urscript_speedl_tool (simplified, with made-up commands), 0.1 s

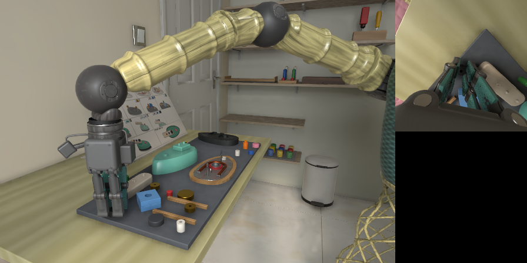R -173 269 451, 0 100 0, 1 0 100, 16. Camera 306, 0 25 97, 100 0 0

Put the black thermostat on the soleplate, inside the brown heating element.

speedl(in_tool([-0.008, 0.011, -0.080, 0.01, -0.02, -0.09]), a=5)
rq_move(231)
